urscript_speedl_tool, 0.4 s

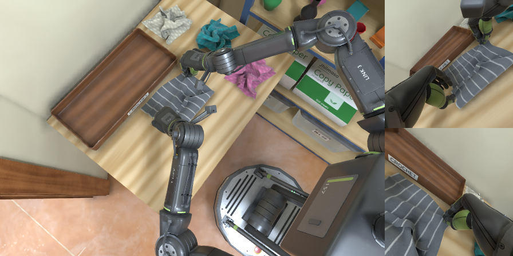R -6 893 441, -9 100 0, -80 -7 59, 0, tips 15 42 125, 22 49 125, 5 48 126, -13 47 122, -28 49 109. L -63 858 238, 0 100 0, 67 0 -74, 21, tips 15 -29 124, 21 -65 125, 4 -65 126, -13 -65 122, -28 -67 109. Base. Camera 933, 1 97 25, 100 -1 0

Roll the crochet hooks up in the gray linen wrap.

speedl(in_tool([0.000, 0.000, 0.000, 0.00, 0.00, 0.00]), a=5) # right
rq_move(255) # right
set_thumb([0.000, 0.000, 0.000]) # right
set_index([0.000, 0.000, 0.000]) # right
set_middle([0.000, 0.000, 0.000]) # right
set_ring([0.000, 0.000, 0.000]) # right
set_little([0.000, 0.000, 0.000]) # right
speedl(in_tool([-0.015, -0.077, 0.007, 0.03, 0.04, -0.12]), a=5) # left
rq_move(180) # left
set_thumb([0.000, 0.008, 0.000]) # left
set_index([0.000, -0.006, 0.000]) # left
set_middle([0.000, -0.009, 0.000]) # left
set_ring([0.000, -0.006, 0.000]) # left
set_little([0.000, -0.007, 0.000]) # left
set_base([0.000, 0.000, 0.000])
